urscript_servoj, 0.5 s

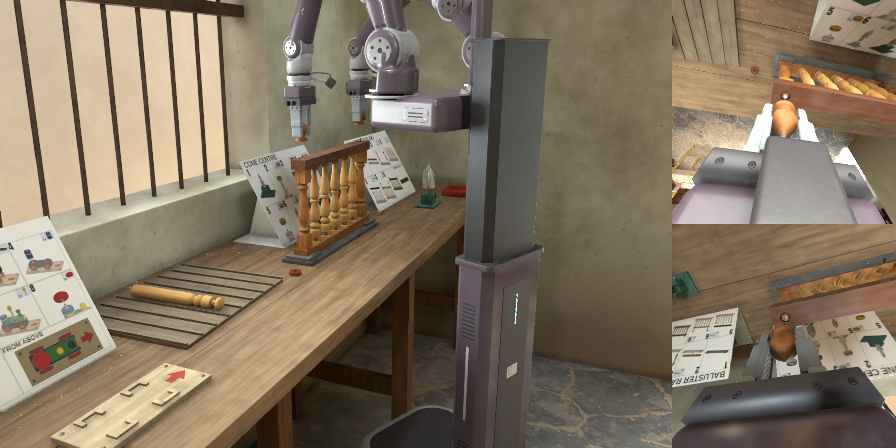R joints -8 36 17 84 0 42 -14, 510 -127 1200, 1 0 -100, -36 93 0, 33. L joints 13 15 24 122 1 20 9, 343 252 1194, 0 -1 -100, 39 -92 1, 33. Torso joints 982. Base. Camera -983 1286 1378, 73 -64 -26, -66 -75 -1
servoj([-0.1316, 0.6302, 0.3047, 1.4629, 0.0070, 0.7360, -0.2406]) # right
rq_move(166) # right
servoj([0.2221, 0.2540, 0.4139, 2.1331, 0.0169, 0.3420, 0.1653]) # left
rq_move(165) # left
set_torso([0.982])
set_base([0.000, 0.000, 0.0000])

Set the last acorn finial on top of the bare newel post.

servoj([-0.1370, 0.6296, 0.3078, 1.4650, 0.0121, 0.7270, -0.2642]) # right
rq_move(192) # right
servoj([0.2215, 0.2528, 0.4144, 2.1346, 0.0169, 0.3412, 0.1665]) # left
rq_move(191) # left
set_base([0.000, 0.000, 0.0002])
